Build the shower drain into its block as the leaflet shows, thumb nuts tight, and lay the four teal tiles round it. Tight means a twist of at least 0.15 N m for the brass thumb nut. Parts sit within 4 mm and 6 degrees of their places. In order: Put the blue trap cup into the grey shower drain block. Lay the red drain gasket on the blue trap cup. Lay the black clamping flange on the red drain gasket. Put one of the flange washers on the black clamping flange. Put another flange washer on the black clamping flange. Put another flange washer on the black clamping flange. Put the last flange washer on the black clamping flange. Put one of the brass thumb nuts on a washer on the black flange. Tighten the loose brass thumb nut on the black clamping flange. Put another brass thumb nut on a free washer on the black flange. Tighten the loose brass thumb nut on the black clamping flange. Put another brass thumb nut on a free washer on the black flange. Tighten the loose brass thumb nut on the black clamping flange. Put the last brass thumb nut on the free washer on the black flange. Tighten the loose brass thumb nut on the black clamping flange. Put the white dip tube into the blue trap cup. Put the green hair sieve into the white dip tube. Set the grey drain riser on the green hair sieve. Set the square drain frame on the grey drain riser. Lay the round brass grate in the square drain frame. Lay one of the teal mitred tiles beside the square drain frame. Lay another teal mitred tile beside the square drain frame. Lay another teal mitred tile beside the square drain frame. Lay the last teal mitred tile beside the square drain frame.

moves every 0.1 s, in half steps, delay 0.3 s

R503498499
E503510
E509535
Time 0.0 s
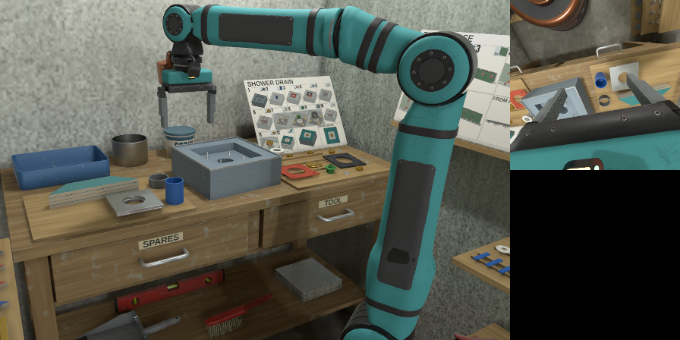C519 R461565516500600500416500446110

E518568
E526599
E530614
E528610
E522586
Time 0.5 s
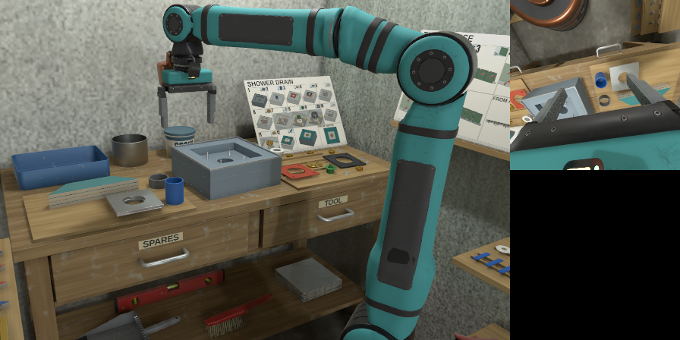C519 R461565516500600500416500446110

hold
hold
hold
hold
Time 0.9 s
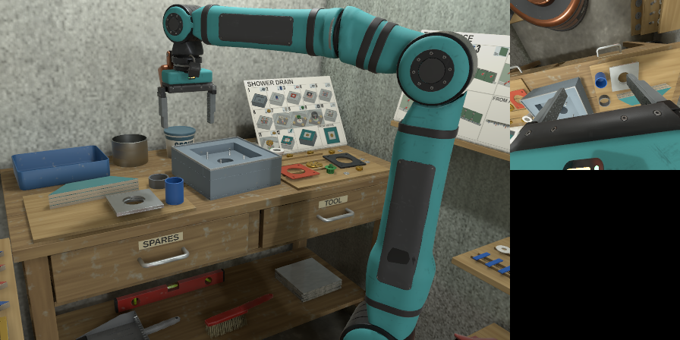C519 R461565516500600500416500446110

hold
hold
hold
R490514512
R478534527500500500460
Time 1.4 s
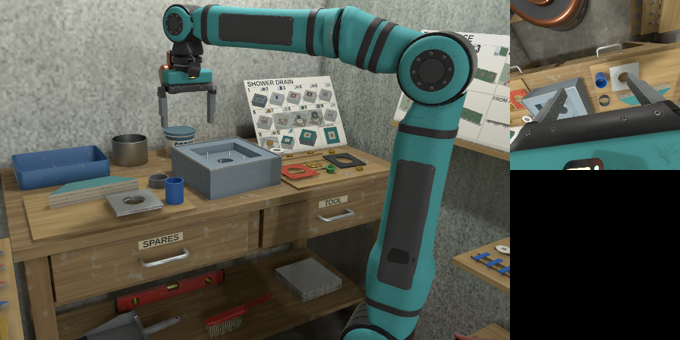C519 R461565516500600500416500446110

R462562545500500500460
R452584557500500500460
R447604561502500501477
R451616559
R459622550
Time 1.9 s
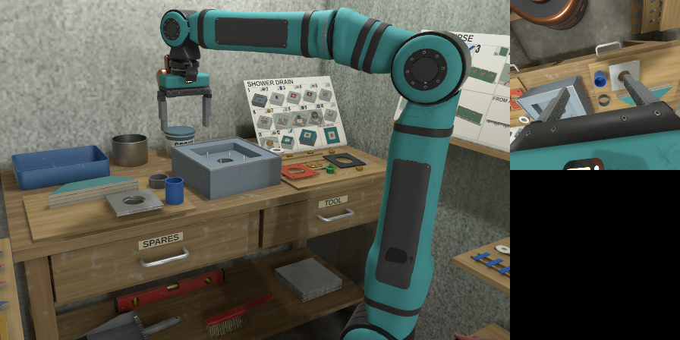C519 R458571520500600500416500446078

R468620539
R479606525
R489586514
R497554505
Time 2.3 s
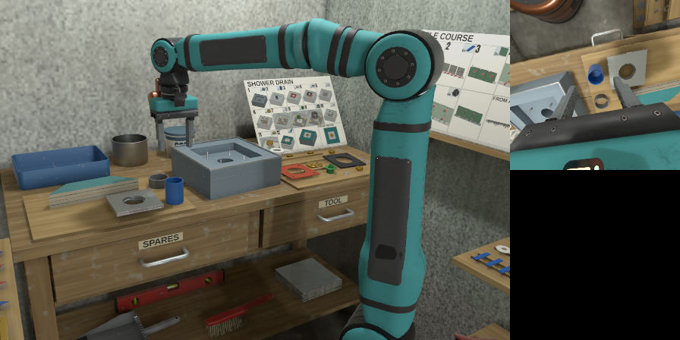C519 R451586528500600500416500446065

hold
R502508501500500500500
hold
hold
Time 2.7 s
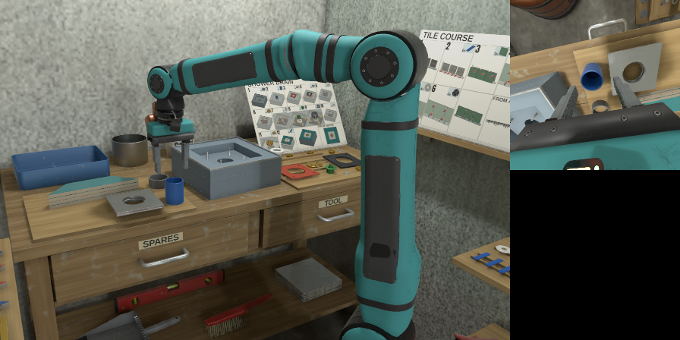C519 R448602532500600500416500446065

R503498499
hold
hold
R504496498
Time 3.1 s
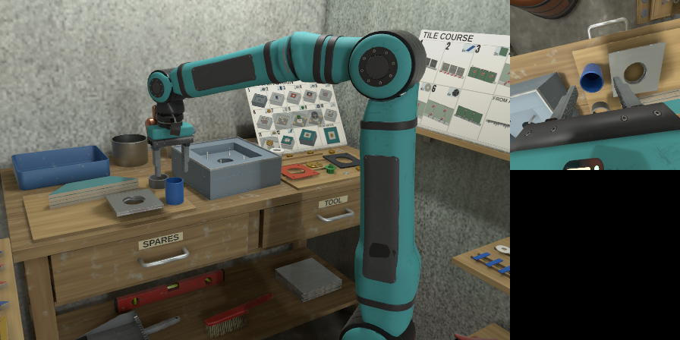C519 R448603532500600500416500446065

R506496499
hold
hold
R503496499
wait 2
R504510505
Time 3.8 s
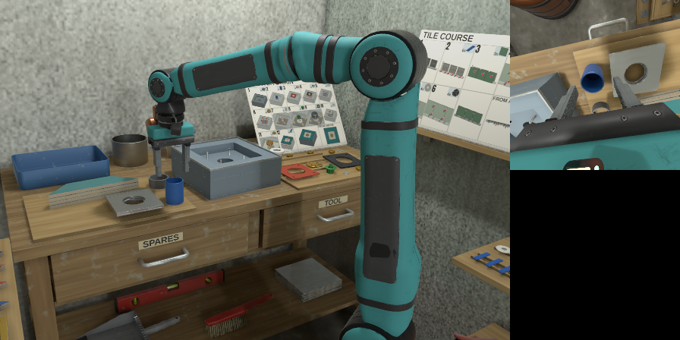C519 R448603532500600500416500446065

R508524510
R507534512
R506536509
R505532503
R503524502
R503516499
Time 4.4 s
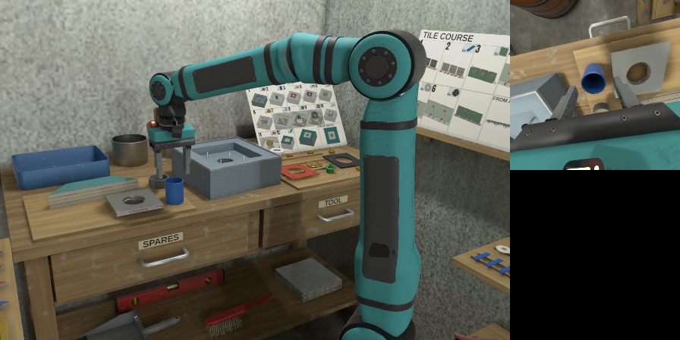C519 R448606533500600500416500446065

R503506499
hold
R503498499500500500473
hold
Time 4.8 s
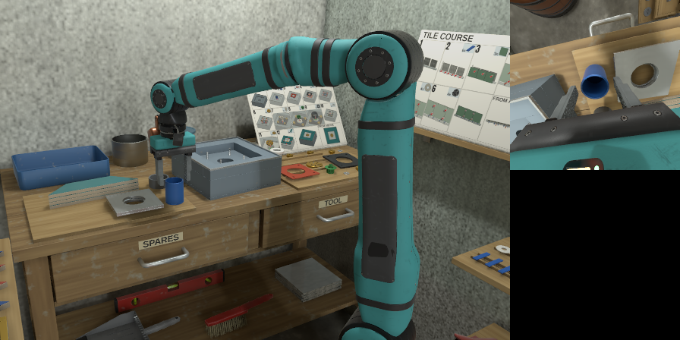C519 R449610534500600500416500446065

hold
hold
R503496499
R503488499
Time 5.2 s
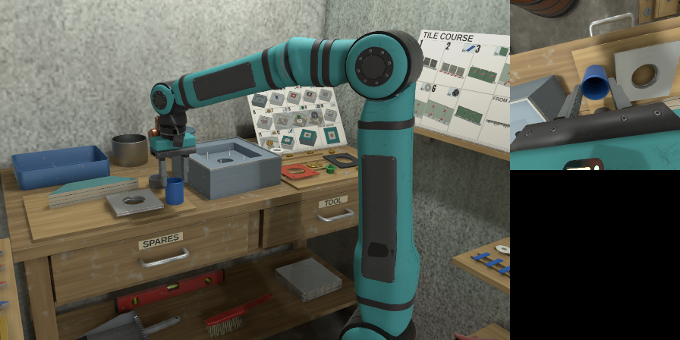C519 R449611534500600500416500446047

R503480499
R503470499
R503468499
R503474499
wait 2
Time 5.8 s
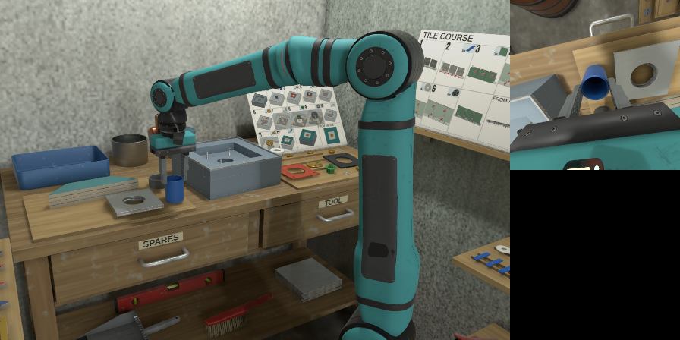C519 R449608534500600500416500446047

hold
hold
R502476501
R504454505
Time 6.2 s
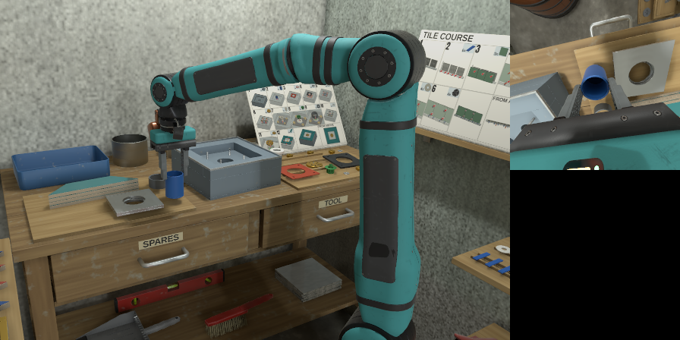C519 R449606534500600500416500446047

R514426519
R524412537
R540410564
R554422587
R564440605
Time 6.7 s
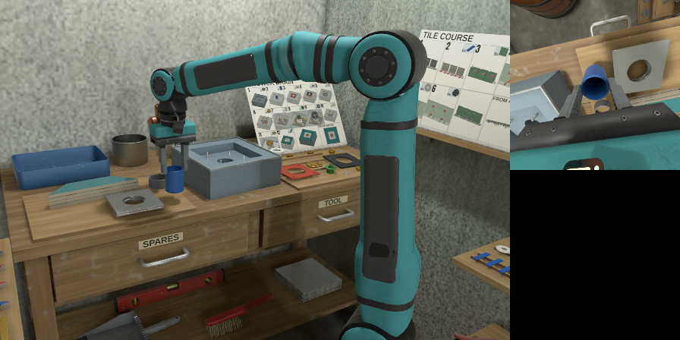C519 R450599535500600500416500446047

R570458613
R573476620
R575488621
R575494624502500501500
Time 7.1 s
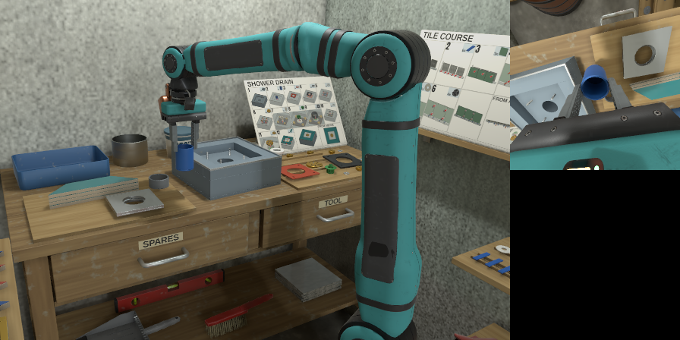C519 R456589546500600500416500446047

R576498622
R572500617
R566502608
R553504588
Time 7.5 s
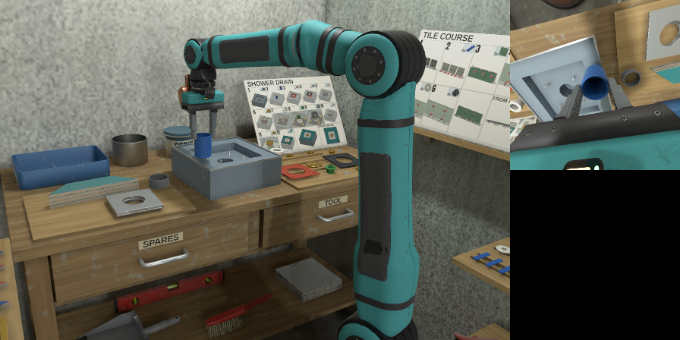C519 R468586567500600500416499446047

R541506566
R526506540
hold
hold
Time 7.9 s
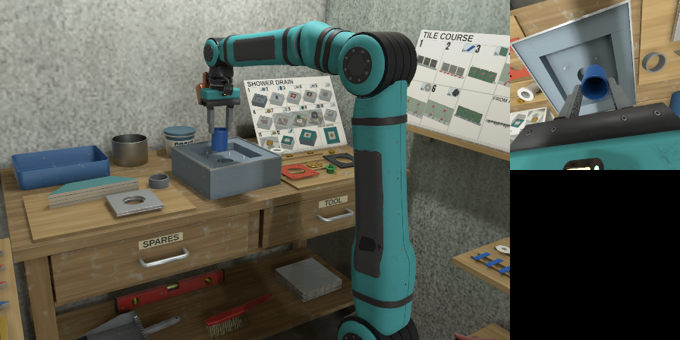C519 R478586583499600500416499446047

hold
hold
hold
hold
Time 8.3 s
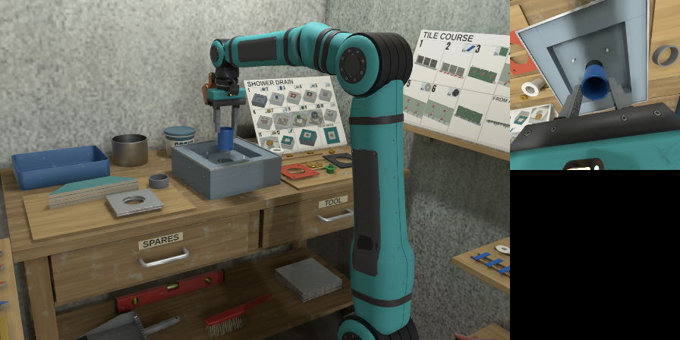C519 R480587587500600500416500446047

hold
R499498497
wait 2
R501512498
R501526498
R500540500
R500544500
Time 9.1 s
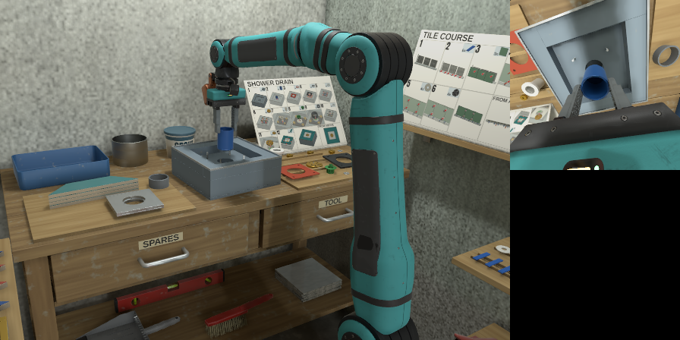C519 R480587587500600500416500446047

R501540498
R501532498
R501522498
R501516498
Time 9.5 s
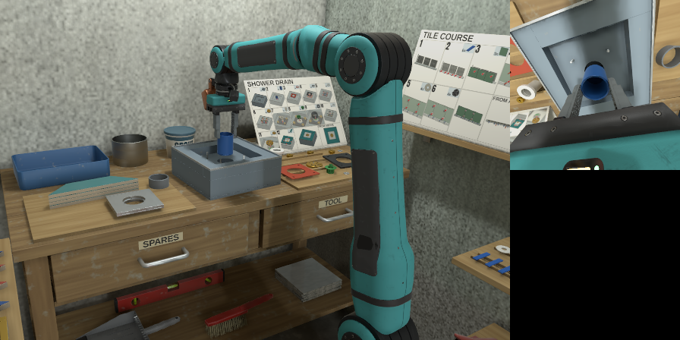C519 R480592587500600500416500446047

R501514498
R501512498
R501508498
hold
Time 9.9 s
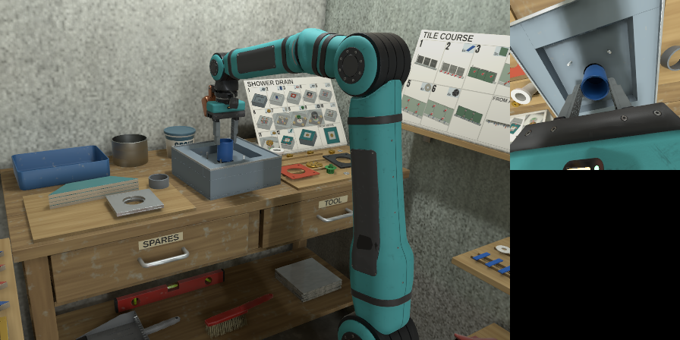C519 R480597587500600500416500446047

hold
hold
R501516498
R501534498
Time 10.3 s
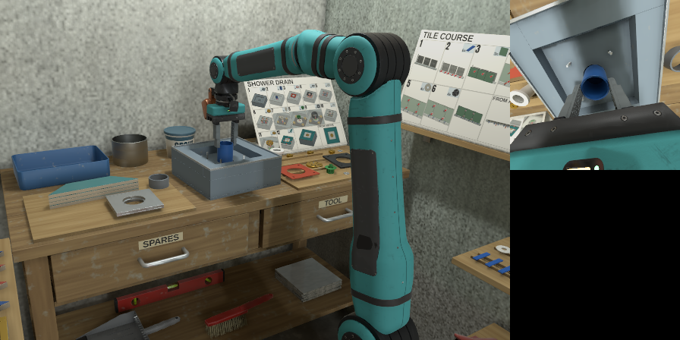C519 R480599587500600500416500446047

R501552498
R501558498
R501550498
R501536498
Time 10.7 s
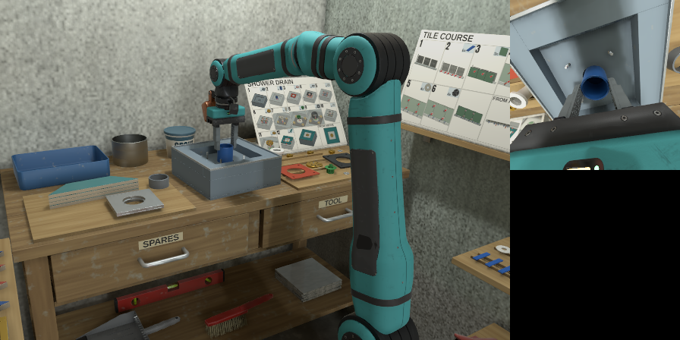C519 R480603587500600500416500446047

R501522498
hold
hold
hold
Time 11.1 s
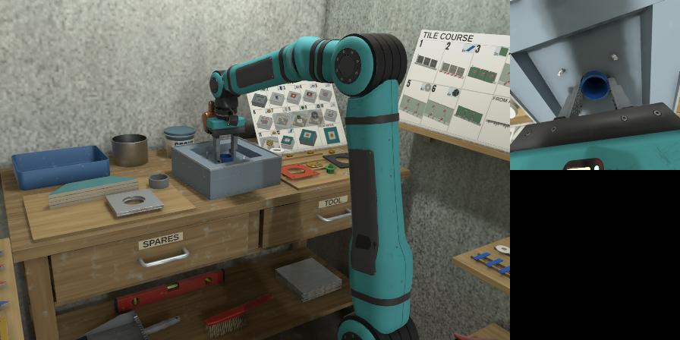C519 R480610587500600500416500446047

hold
R501498498500500500514
R501498498500500500510
hold
hold
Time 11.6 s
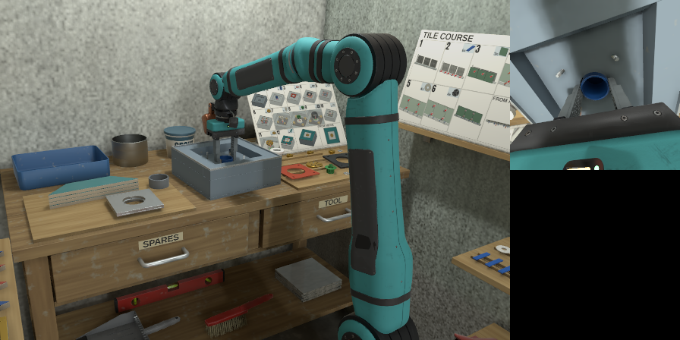C519 R480611587500600500416500446055

R501486498
R501468498
R511448502
R525434506
R555438514
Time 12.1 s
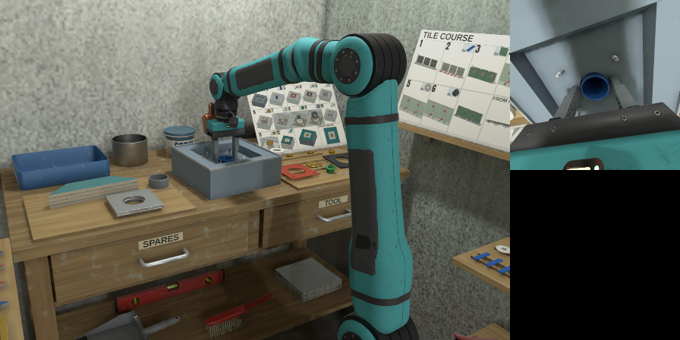C519 R480611587500600500416500446057

R590456522
R617474529500500500482
R633486533
R639492534
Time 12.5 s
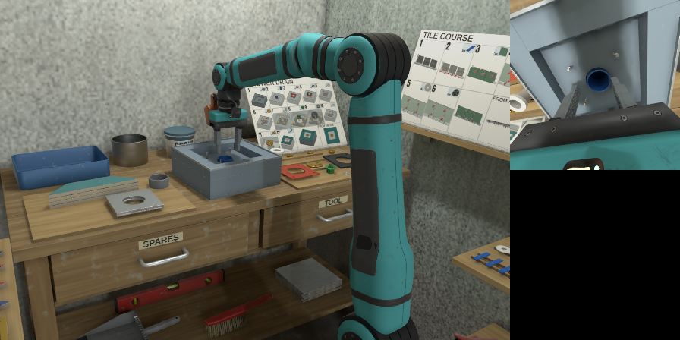C519 R483603588500600500416500446057

R641496535
R641500535
R641502535
R641506535
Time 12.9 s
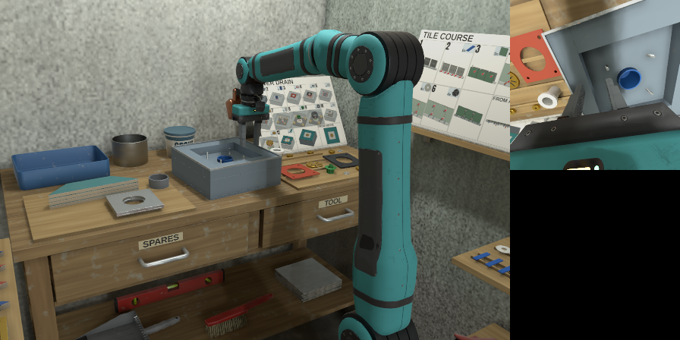C519 R504599593499600500416499446039

R641514535
R633526533
R621540530
R596550523
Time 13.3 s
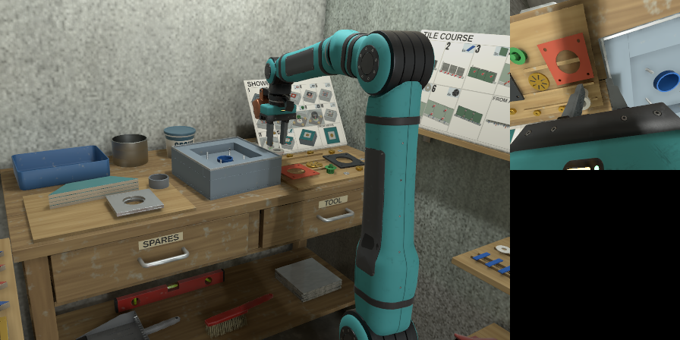C519 R526600599499600500416499446039

R566556516
R538548508
hold
hold
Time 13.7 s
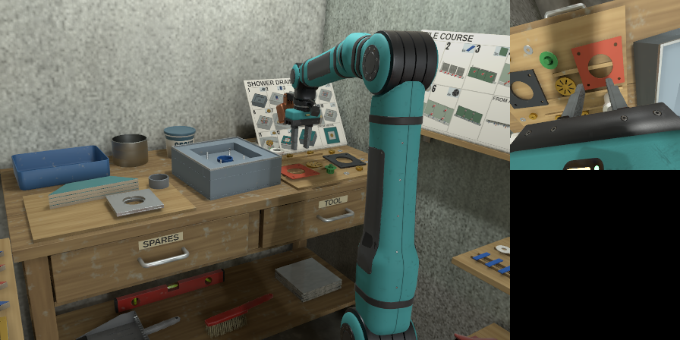C519 R542605603499600500416499446039

hold
hold
R499498497
hold
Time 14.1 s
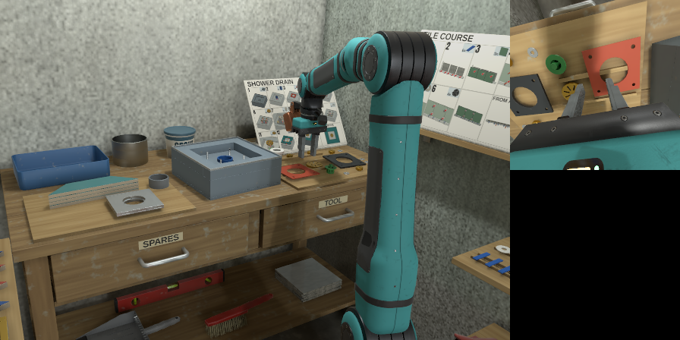C519 R547611605499600500416499446039

hold
hold
hold
R498498496
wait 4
R501510498
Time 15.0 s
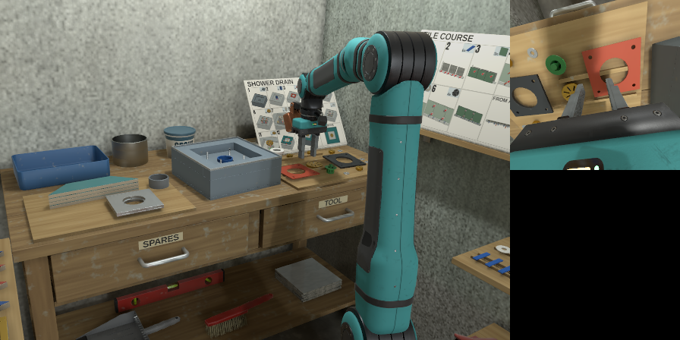C519 R547611604500600500416500446039

R501524498
R501542498
R501550498
R501548498
R501540498
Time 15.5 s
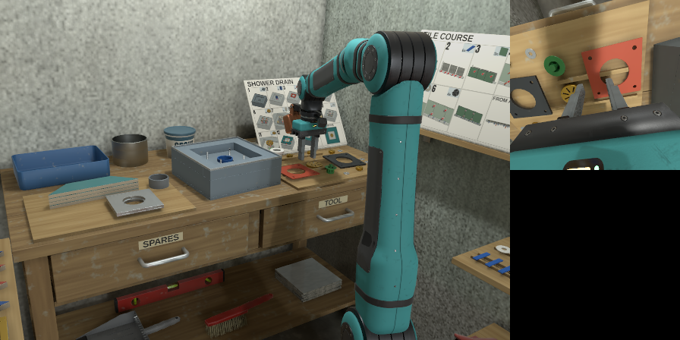C519 R547615605500600500416500446039

R501524498
R499512497
R499504497
hold
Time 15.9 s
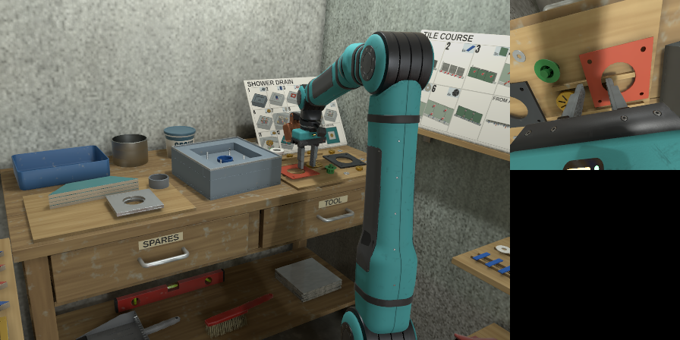C519 R547621605500600500416500446039

R499498497500500500475
hold
hold
hold
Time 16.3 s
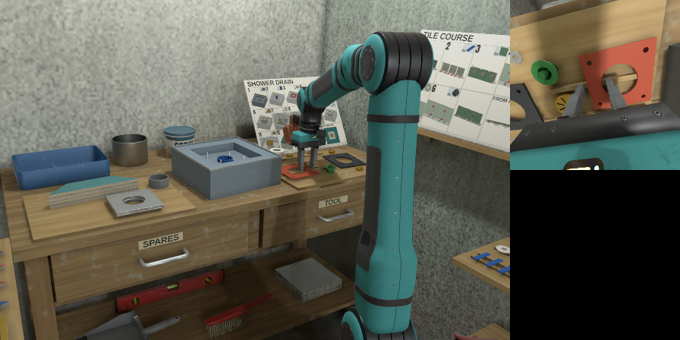C519 R547622605500600500416500446027

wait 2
R500494500
R500486500
R499478497
R499472497
R499470497
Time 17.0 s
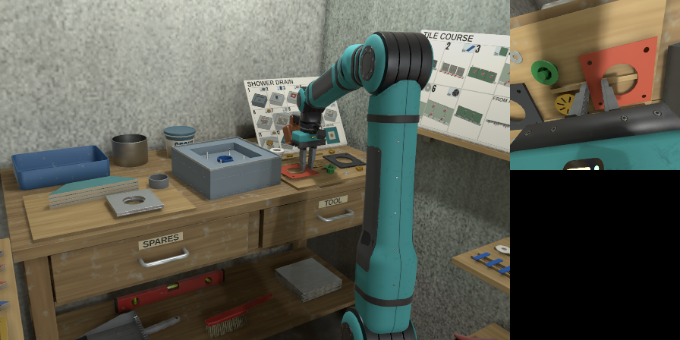C519 R547622605500600500416500446023

R499476497
hold
hold
hold
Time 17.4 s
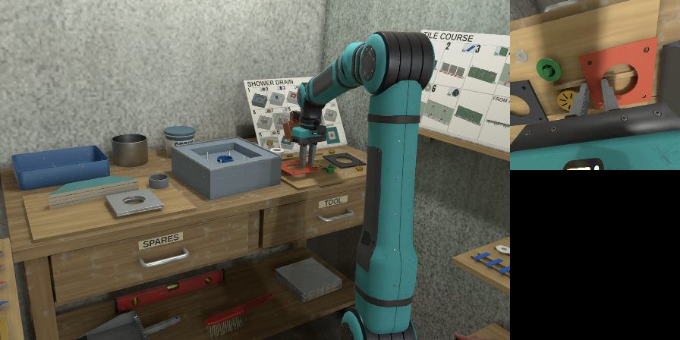C519 R547618605500600500416500446023

hold
R498476499
R497456498
R486426496
R472410492
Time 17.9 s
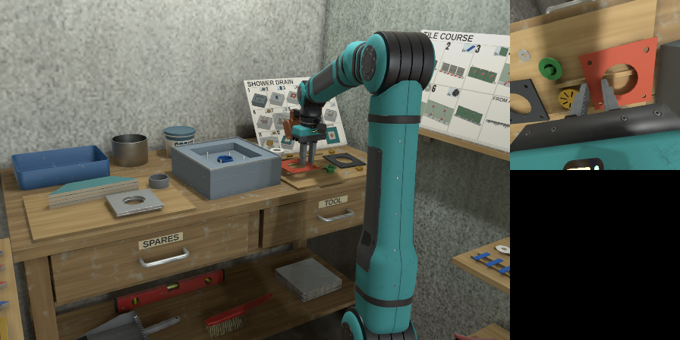C519 R547617604500600500416500446023

R440410486500498500500
R409426480
R383452475500496500500
R367474474
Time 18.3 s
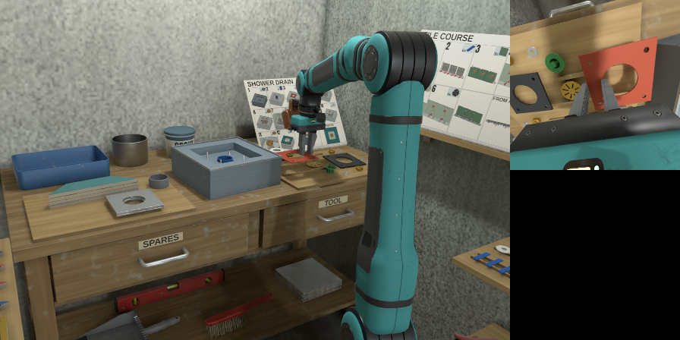C519 R545607604500600500416500446023

R362488470500496500500
R359494470
R358498471499496502500
R359498470
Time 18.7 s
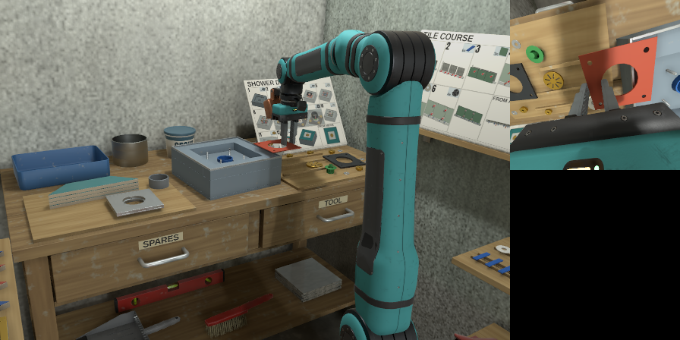C519 R525600600500600500417500445023

R367500472499496502500
R378502472
R401506478
R424506483
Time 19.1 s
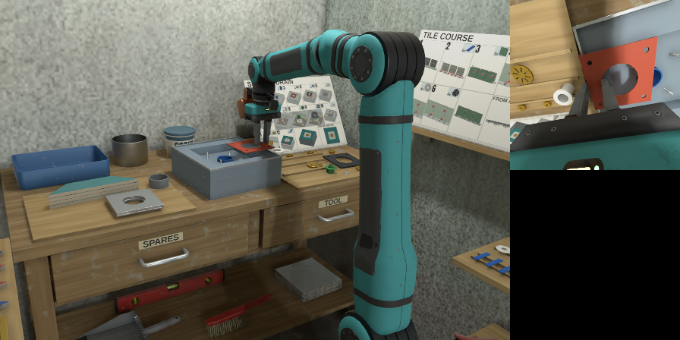C519 R506599597500600500418500443023

R454506489
hold
hold
hold
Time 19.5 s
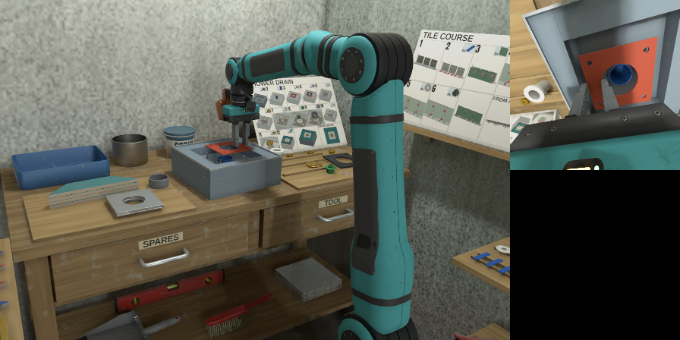C519 R490601593500600500418500442023

hold
hold
hold
hold
R503498500
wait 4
